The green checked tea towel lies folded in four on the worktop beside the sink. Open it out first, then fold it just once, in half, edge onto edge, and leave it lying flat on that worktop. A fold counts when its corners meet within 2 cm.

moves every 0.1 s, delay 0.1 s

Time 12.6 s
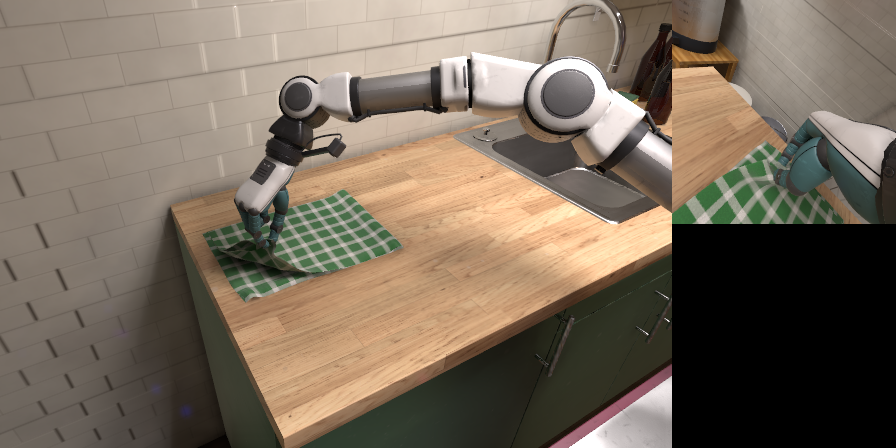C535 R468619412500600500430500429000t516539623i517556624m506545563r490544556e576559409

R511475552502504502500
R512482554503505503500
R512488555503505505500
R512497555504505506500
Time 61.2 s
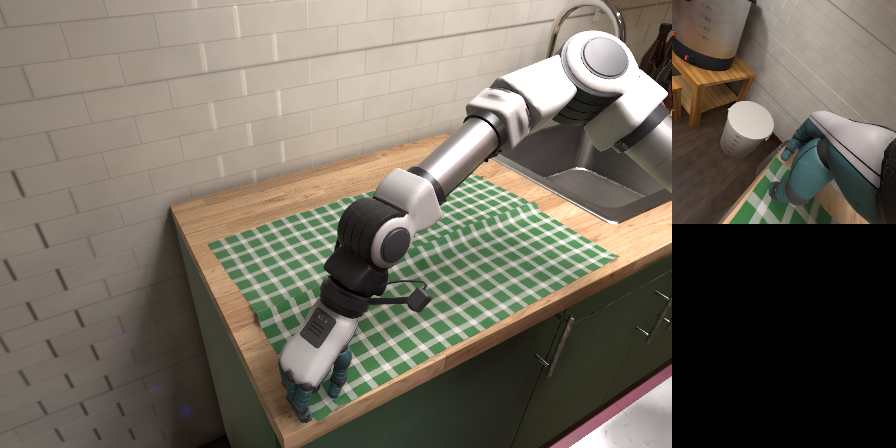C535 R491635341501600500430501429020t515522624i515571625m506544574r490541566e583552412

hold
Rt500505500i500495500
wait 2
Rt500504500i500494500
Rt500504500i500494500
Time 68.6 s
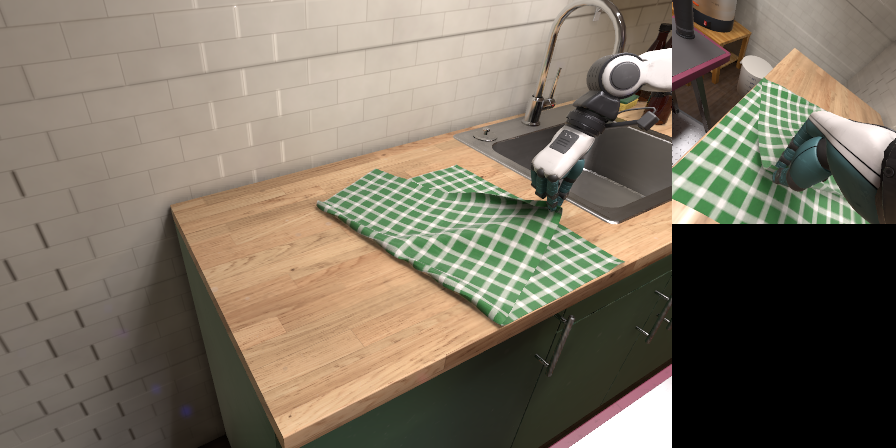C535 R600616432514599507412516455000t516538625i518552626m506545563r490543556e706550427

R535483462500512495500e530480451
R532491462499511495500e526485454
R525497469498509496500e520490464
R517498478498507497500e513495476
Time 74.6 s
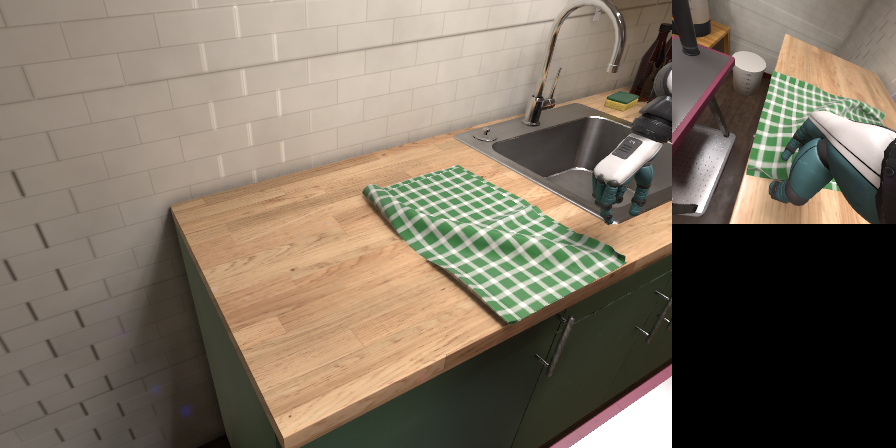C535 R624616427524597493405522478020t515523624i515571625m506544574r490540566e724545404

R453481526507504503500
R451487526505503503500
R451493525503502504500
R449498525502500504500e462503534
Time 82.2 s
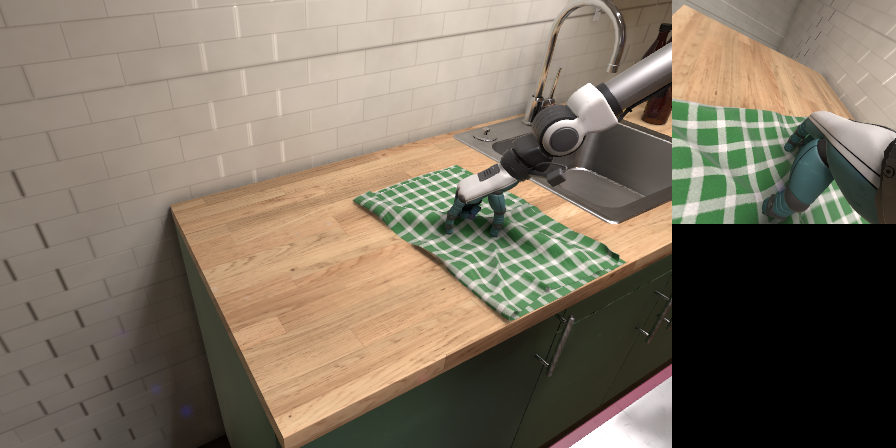C535 R563634437500600499401500510047t515504624i515589626m506544574r490540566e666525421

R503499532
R504499531501499500500
R504498531
R504498532
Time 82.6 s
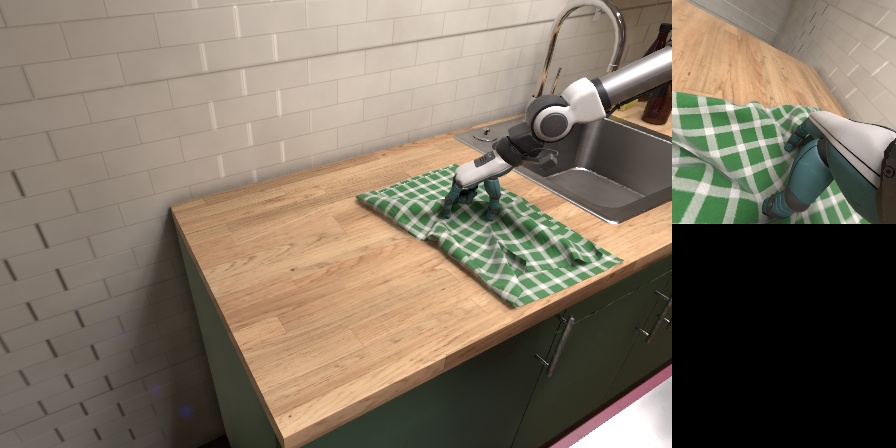C535 R565634451500600500400500509047t515504624i515589626m506544574r490540566e673535430

R503499532
R504499532
R504499532
R504498531
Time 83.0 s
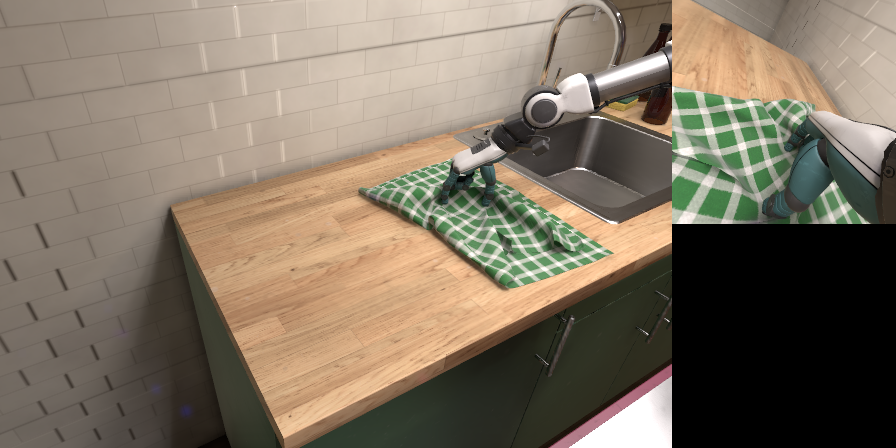C535 R567634465500600500400500509047t515504624i515589626m506544574r490540566e678545437

R503498531
R503498531
R503499531
R504499532e502524513
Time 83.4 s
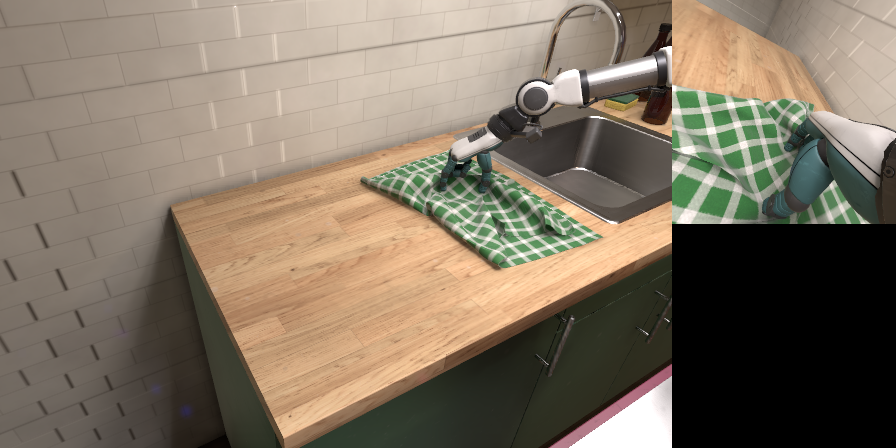C535 R568633478500600500400500509047t515504624i515589626m506544574r490540566e679553442

R504499531e500524512
R504499532e498522511
R503498532e495518510
R503498531500499500500
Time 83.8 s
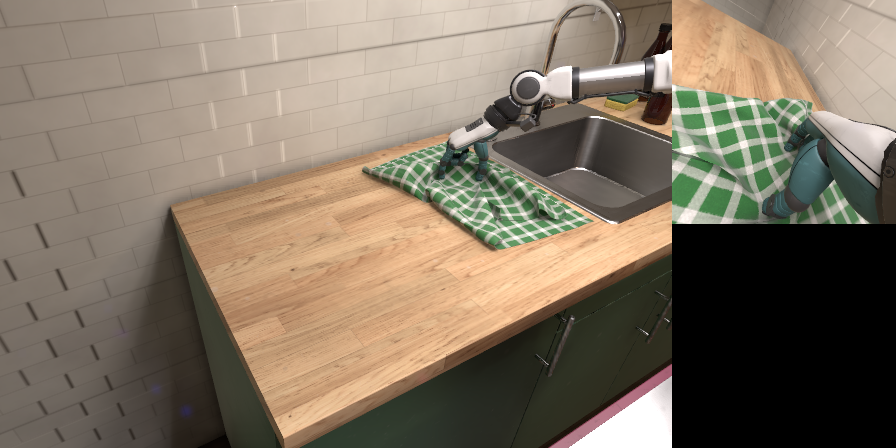C535 R570634492500600500400500509047t515504624i515589626m506544574r490540566e679562447

R504497531
R504493529t499500500
R503478522501500500500
R503463512
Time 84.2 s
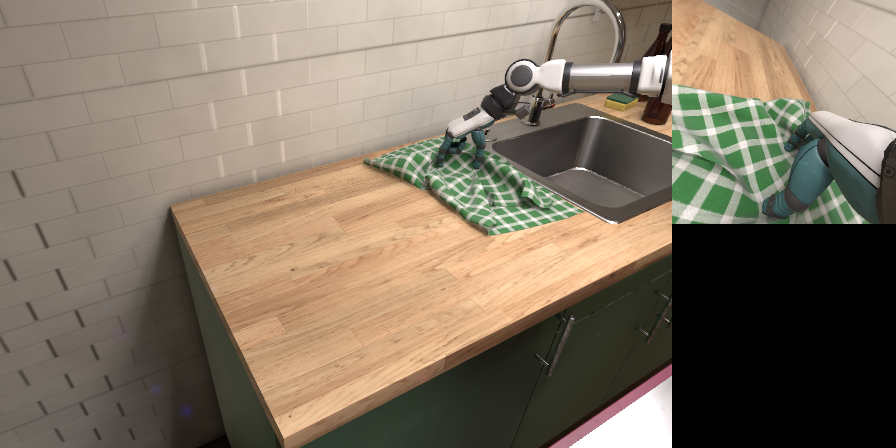C535 R571632505499600499400500508047t515504624i515589626m506544574r490540566e676569450

R507454497501498498500
R512458485500495496500
R513466480500495496500e507482490
R510478483500496497500e507489493
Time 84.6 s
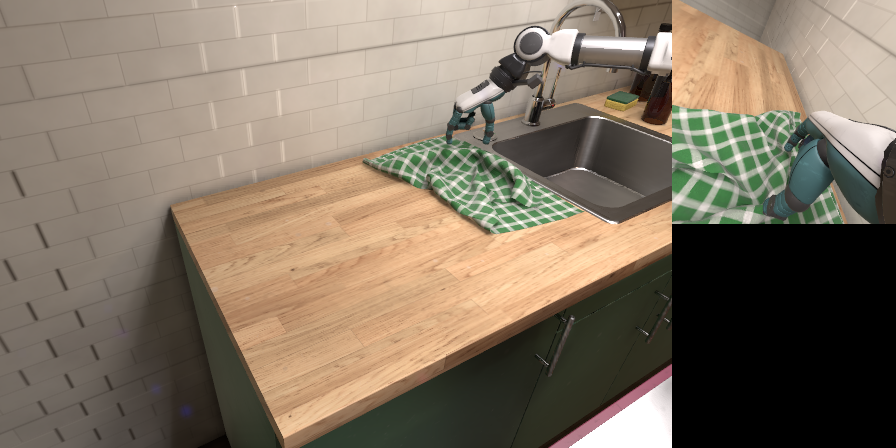C535 R575615503503600500400503504047t515504624i515589626m506544574r490540566e676562447

R505489489500498498500e504494496
R502495495
hold
hold
R499499488t500506500i500495500
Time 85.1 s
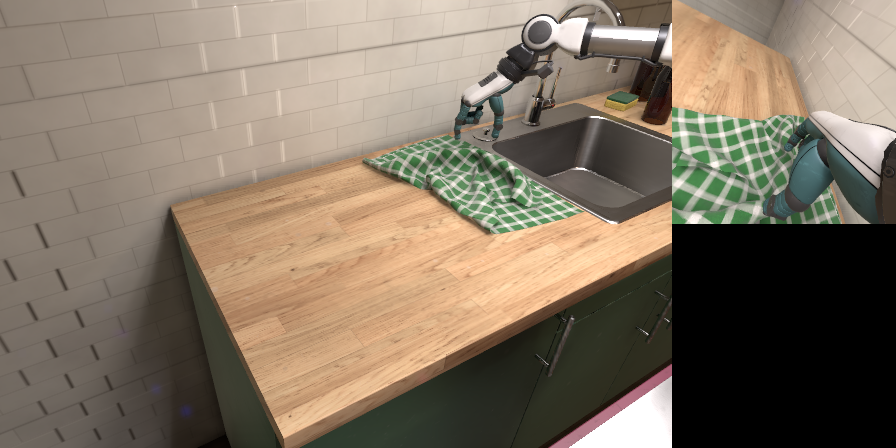C535 R578612500505600500400505502047t515504624i515589626m506544574r490540566e678558445

R500499476500499501500t500512500i500489500
R501498462500498502500i500489500
R503498453500498502500t500510500i500489500e524488485
R502500447500498502500t500509500i500488500
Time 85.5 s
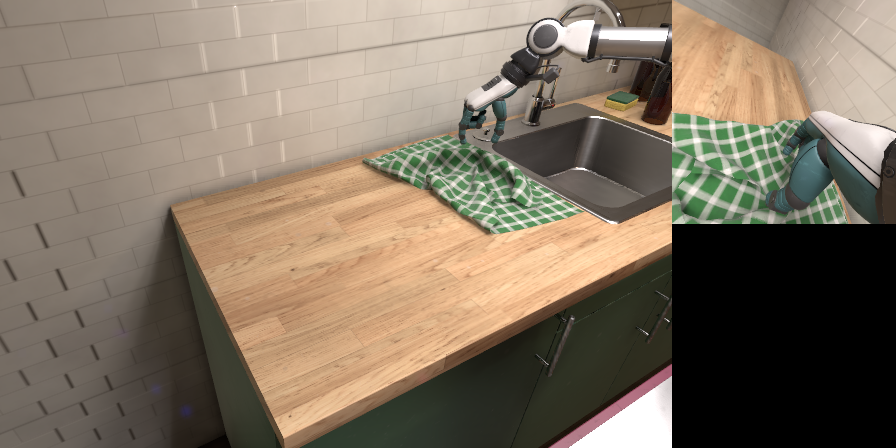C535 R578612492504600500400504500033t515514624i515580626m506544574r490540566e683555442

R502504446500498503500t500509500i500494500
R502510446t500503500i500497500
R502515449499499501500t501503499i501493499m500500499r500500499
R501519452t501502500i500497500m500499500r500501500
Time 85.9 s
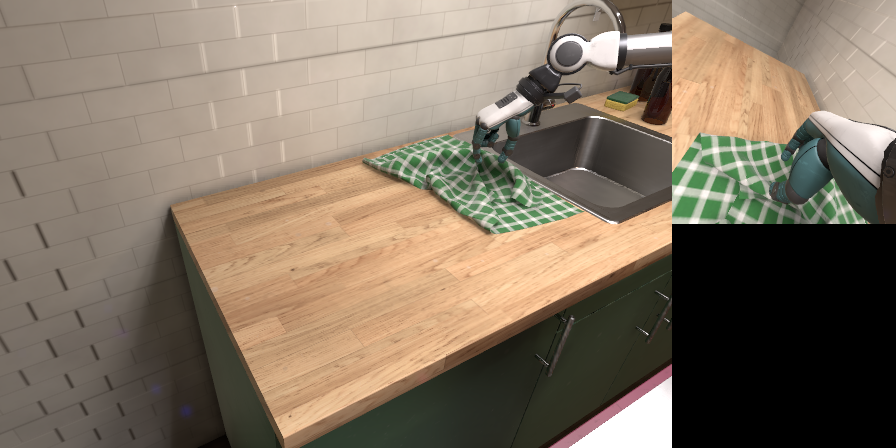C535 R579614470500600501400500498019t514523625i515571626m506544574r490540566e692548434

R501521457500499500500t501505499i501494499r500500499e506493491
R501517467500499500500t500501500i499502500m500500501r500500501e504496495
R501511476e501496496
R500505487
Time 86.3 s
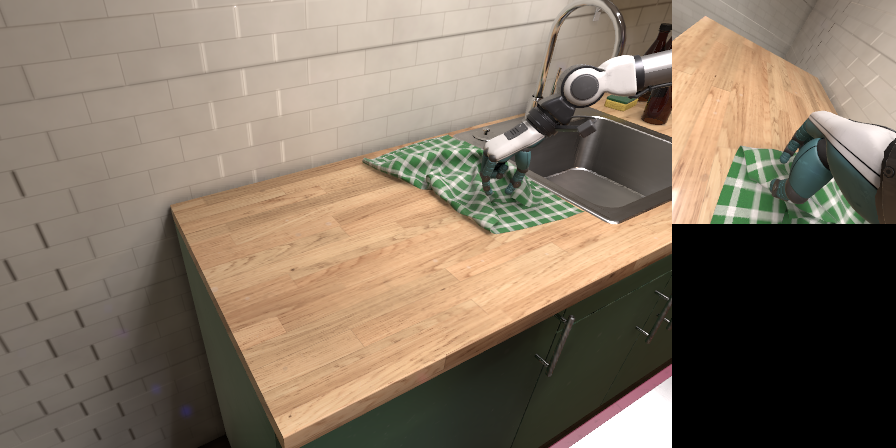C535 R579622453500600500400500497013t515526624i516566625m506543574r490540566e694544430

hold
hold
hold
R500502506
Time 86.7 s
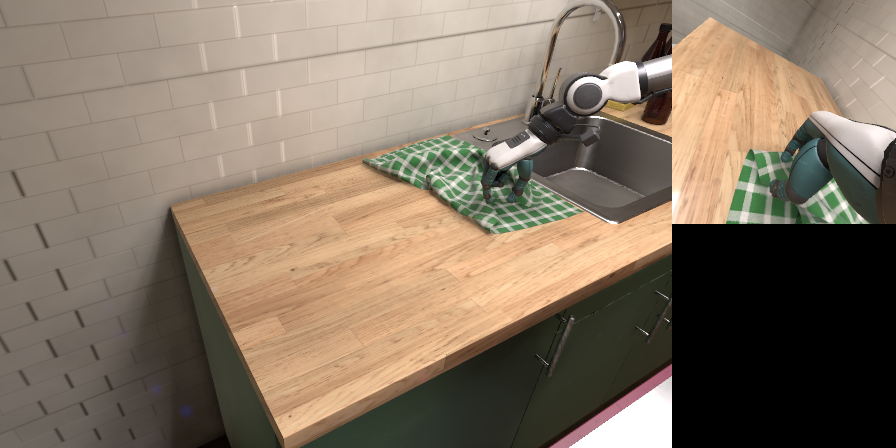C535 R579624450500600500400500497016t515525624i515568625m506543575r490540566e694543429

R500507513
R500511518
R500511517500500501500
R500512512
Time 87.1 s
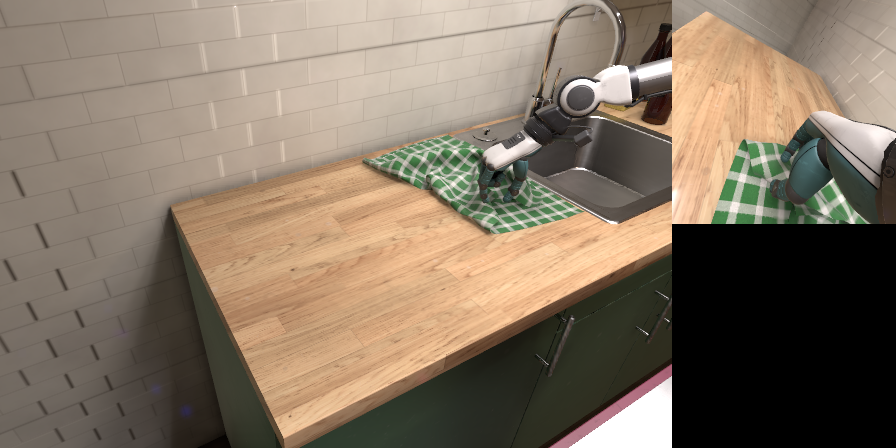C535 R580628456500600500400500496016t515525624i515568625m506543575r490540566e693546432

R500512505
R500512500
R500511499
hold
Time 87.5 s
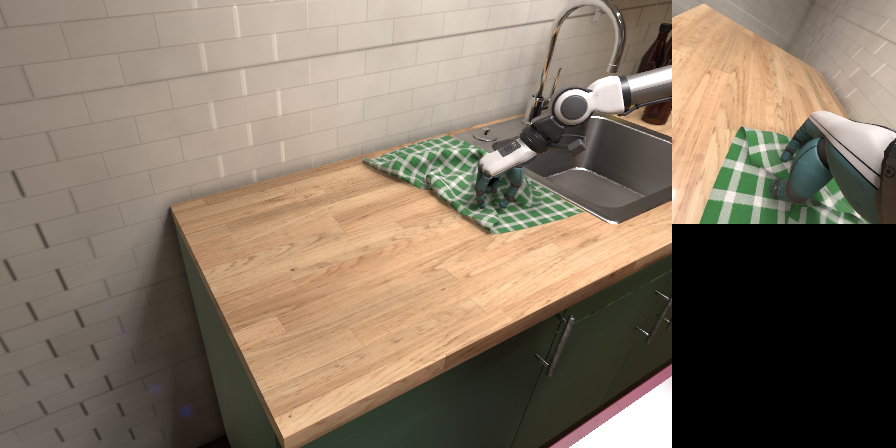C535 R580633458499600500400499497016t515525624i515568625m506543575r490540566e693550435

R499501498
hold
hold
Rt500502500i500497500
Rt500504500i500495500
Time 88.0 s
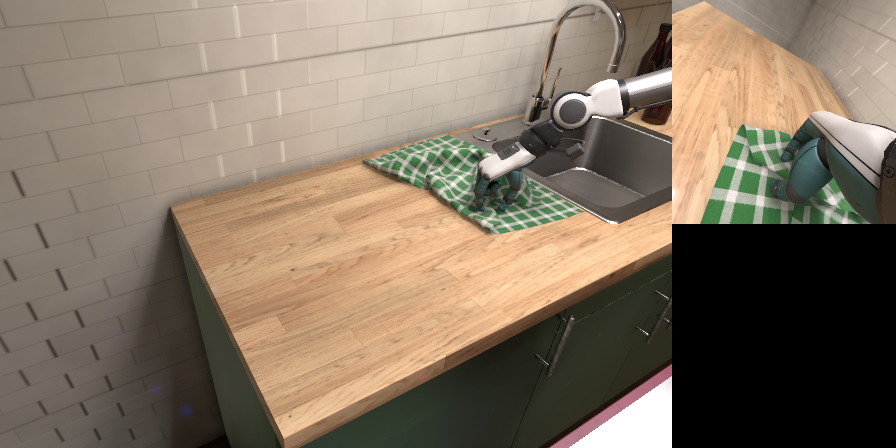C535 R580635458499600500400499497016t515525624i515568625m506543575r490540566e693551435

R500499499
Rt500503500i501495500
Rt500503500i501495500
Rt500503500i501495500
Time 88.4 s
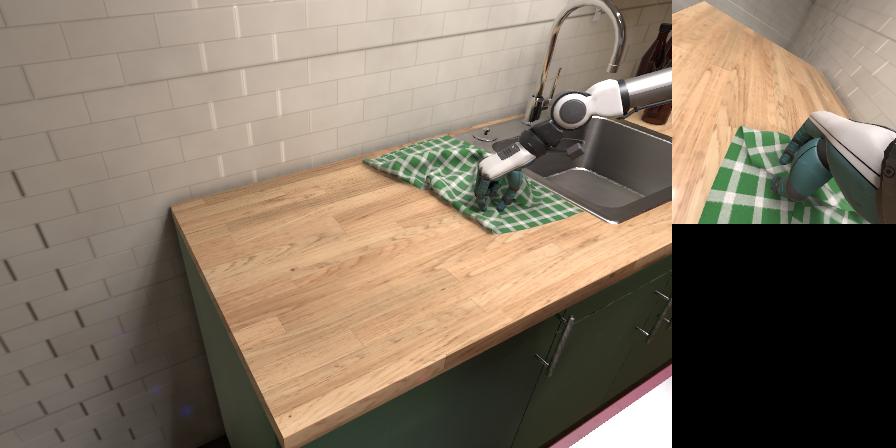C535 R580635458499600500400499497009t515529624i515563625m506543575r490540566e693551435

Ri500495500
Rt499503500i500495500
Rt499503500i500494500
Rt500503501i501494500
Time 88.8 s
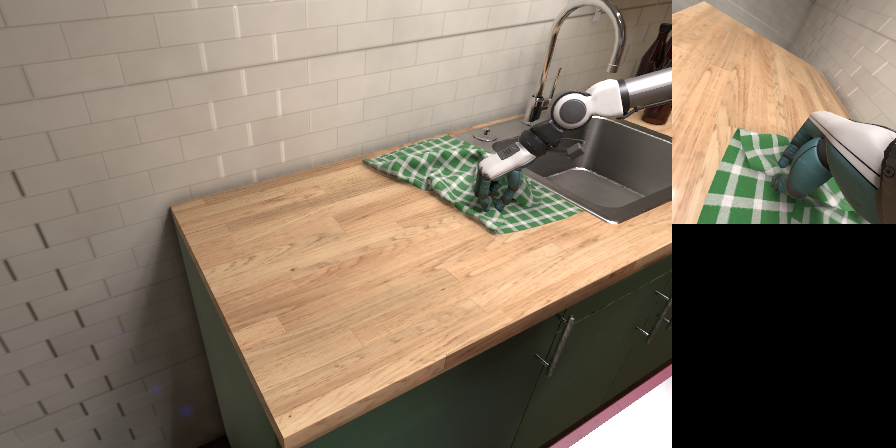C535 R580635458499600500400499497003t515532624i516558626m506543575r490540566e693551435

Rt500504500i501494499
Rt500505500i501493499
Rt500506500i501494499
hold
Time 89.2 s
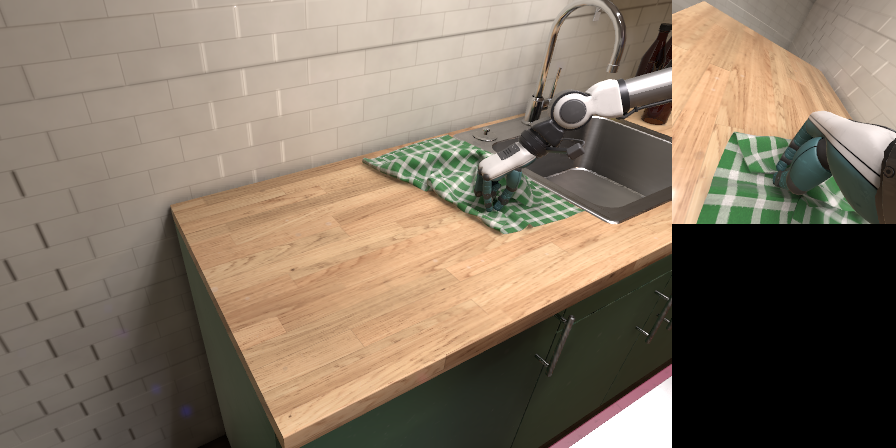C535 R580635458499600500400499497000t515536625i517552626m506543575r490540566e693551435

Rt500507500i501495499
Rt500506498i500496499
Rt501513496i501490497m500500498r500500498
Rt502519493i503483493m500500497r500500497
Rt503522492i504480492m500500497
